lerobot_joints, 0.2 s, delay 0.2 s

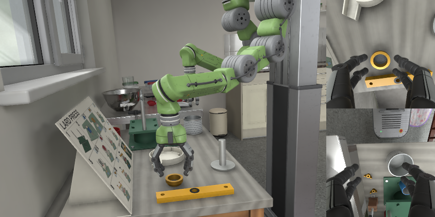R joints -12 -47 73 89 114 155 36, 353 -138 153, 0 0 -100, 0 100 0, 100, tips 18 -58 146, 18 58 147, -18 58 147, -18 -58 147. L joints 27 14 44 32 144 110 107, 533 428 48, 0 0 -100, -98 18 0, 60, tips 18 38 147, 18 -38 147, -18 -38 147, -18 38 147. Torso joints 750. Base. Camera 610 1153 399, -8 -98 -21, -99 10 -7
{"right_j1.pos": -12.2, "right_j2.pos": -46.5, "right_j3.pos": 73.2, "right_j4.pos": 88.8, "right_j5.pos": 114.3, "right_j6.pos": 154.6, "right_j7.pos": 36.5, "right_grip.pos": 79, "right_thumb_x.pos": 18.3, "right_thumb_y.pos": -57.9, "right_thumb_z.pos": 146.4, "right_index_x.pos": 18.4, "right_index_y.pos": 57.7, "right_index_z.pos": 146.8, "right_middle_x.pos": -18.4, "right_middle_y.pos": 57.8, "right_middle_z.pos": 146.9, "right_ring_x.pos": -18.4, "right_ring_y.pos": -57.7, "right_ring_z.pos": 147.0, "left_j1.pos": 27.1, "left_j2.pos": 14.0, "left_j3.pos": 44.3, "left_j4.pos": 32.0, "left_j5.pos": 144.4, "left_j6.pos": 110.2, "left_j7.pos": 107.2, "left_grip.pos": 47, "left_thumb_x.pos": 18.4, "left_thumb_y.pos": 37.9, "left_thumb_z.pos": 146.8, "left_index_x.pos": 18.4, "left_index_y.pos": -38.0, "left_index_z.pos": 146.7, "left_middle_x.pos": -18.4, "left_middle_y.pos": -38.0, "left_middle_z.pos": 146.7, "left_ring_x.pos": -18.4, "left_ring_y.pos": 38.0, "left_ring_z.pos": 146.7, "t1.pos": 750.1, "forward.pos": 0.0, "left.pos": 0.0, "turn_left.pos": 0.0}

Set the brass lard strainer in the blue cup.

{"right_j1.pos": -12.2, "right_j2.pos": -47.0, "right_j3.pos": 73.6, "right_j4.pos": 88.3, "right_j5.pos": 115.7, "right_j6.pos": 152.9, "right_j7.pos": 37.9, "right_grip.pos": 79, "right_thumb_x.pos": 18.3, "right_thumb_y.pos": -58.0, "right_thumb_z.pos": 146.4, "right_index_x.pos": 18.4, "right_index_y.pos": 58.1, "right_index_z.pos": 146.7, "right_middle_x.pos": -18.4, "right_middle_y.pos": 58.2, "right_middle_z.pos": 146.8, "right_ring_x.pos": -18.4, "right_ring_y.pos": -58.0, "right_ring_z.pos": 146.9, "left_j1.pos": 27.2, "left_j2.pos": 16.5, "left_j3.pos": 37.9, "left_j4.pos": 32.1, "left_j5.pos": 147.2, "left_j6.pos": 104.6, "left_j7.pos": 109.8, "left_grip.pos": 40, "left_thumb_x.pos": 18.4, "left_thumb_y.pos": 32.7, "left_thumb_z.pos": 146.8, "left_index_x.pos": 18.4, "left_index_y.pos": -32.9, "left_index_z.pos": 146.7, "left_middle_x.pos": -18.4, "left_middle_y.pos": -32.9, "left_middle_z.pos": 146.7, "left_ring_x.pos": -18.4, "left_ring_y.pos": 32.9, "left_ring_z.pos": 146.7, "t1.pos": 752.3, "forward.pos": -0.1, "left.pos": 0.0, "turn_left.pos": 0.0}
